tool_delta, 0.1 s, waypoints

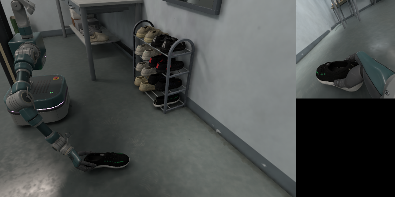R -306 978 762, 85 46 24, 26 3 -97, 64, tips 27 5 125, 23 87 129, 2 81 126, -15 80 123, -31 75 110. Base. Camera 1057, 1 57 82, 100 -2 0

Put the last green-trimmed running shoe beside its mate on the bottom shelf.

R531501486500501500486t490533496i501500500m502485496r503487498l503492500 B500500500
